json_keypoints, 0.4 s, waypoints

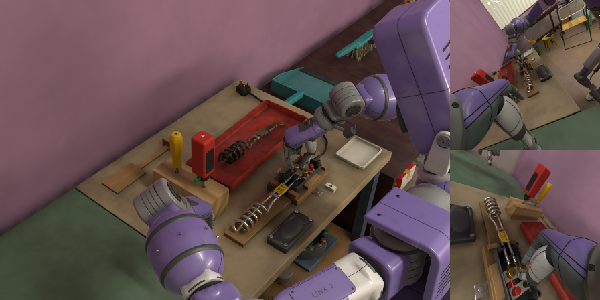R 483 -91 904, 0 0 -100, 72 69 0, 4, tips 15 32 124, 16 58 126, 7 45 64, -10 43 56. L 435 324 984, 1 0 -100, -23 97 0, 66, tips 15 8 124, 16 -102 125, 6 -43 74, -10 -40 66. Base. Camera -154 909 1926, 51 -57 -64, -74 -68 2
{"right": {"points": [483.1, -91.2, 1024.2, 473.8, -99.1, 904.2, 491.5, -82.3, 904.2], "thumb": [14.6, 32.2, 124.1], "index": [15.8, 58.5, 125.9], "middle": [6.5, 44.8, 63.6], "ring": [-10.3, 42.7, 55.8]}, "left": {"points": [433.9, 324.0, 1103.7, 425.2, 365.7, 983.6, 444.6, 282.1, 983.9], "thumb": [15.4, 8.2, 124.2], "index": [15.6, -101.8, 125.1], "middle": [6.1, -43.5, 74.0], "ring": [-10.1, -40.3, 65.9]}, "base": [0.0, 0.0, 0.000]}

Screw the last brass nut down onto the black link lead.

{"right": {"points": [483.2, -90.3, 1024.3, 471.0, -101.0, 904.3, 494.3, -78.9, 904.3], "thumb": [14.5, 28.0, 124.1], "index": [14.8, 65.5, 124.9], "middle": [6.5, 43.8, 69.1], "ring": [-10.4, 41.7, 60.8]}, "left": {"points": [434.2, 323.8, 1103.4, 425.5, 365.7, 983.4, 444.9, 282.1, 983.5], "thumb": [15.4, 8.0, 124.3], "index": [15.7, -101.6, 125.0], "middle": [6.1, -43.7, 73.8], "ring": [-10.1, -40.3, 66.0]}, "base": [0.4, 0.0, 0.000]}
